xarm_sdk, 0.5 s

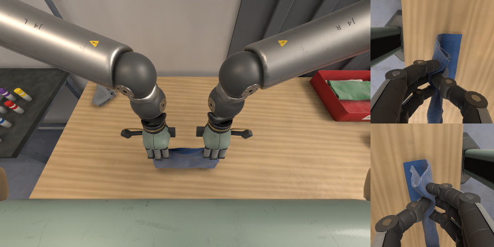R 321 -88 1012, -10 1 -99, -99 1 10, 3, tips 0 -12 145, 23 1 145, 0 9 147, -23 0 146. L 320 81 1011, -10 0 -99, 99 -2 -10, 2, tips 0 9 144, 23 1 145, 0 -11 147, -23 -1 146. Base. Head 0 57. Camera 124 0 1496, 54 0 -84, 0 -100 0
right.set_servo_cartesian([320.6, -87.9, 1012.2, 174.2, 0.3, -90.4])
right.set_gripper_position(20)
right.move_thumb(0.0, -11.7, 144.9)
right.move_index(23.0, 0.6, 144.8)
right.move_middle(0.0, 8.9, 147.4)
right.move_ring(-23.0, 0.0, 145.7)
left.set_servo_cartesian([319.7, 81.4, 1011.4, -174.1, -0.1, 89.1])
left.set_gripper_position(13)
left.move_thumb(0.0, 8.8, 144.0)
left.move_index(23.0, 0.9, 144.5)
left.move_middle(0.0, -10.8, 147.1)
left.move_ring(-23.0, -1.3, 146.3)
base.move(0.0, 0.0, 0.0)
head.move(0.0, 57.3)

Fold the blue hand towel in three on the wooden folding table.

right.set_servo_cartesian([285.7, -87.8, 978.2, 171.4, 0.2, -90.4])
right.set_gripper_position(0)
right.move_thumb(0.0, -1.2, 140.3)
right.move_index(23.0, -0.9, 144.1)
right.move_middle(0.0, 0.7, 144.3)
right.move_ring(-23.0, -3.7, 143.9)
left.set_servo_cartesian([284.3, 82.1, 977.6, -171.3, -0.1, 89.1])
left.set_gripper_position(0)
left.move_thumb(0.0, 0.9, 140.3)
left.move_index(23.0, 0.8, 144.0)
left.move_middle(0.0, -3.2, 144.1)
left.move_ring(-23.0, 2.8, 143.7)
base.move(-0.1, 0.0, 0.0)
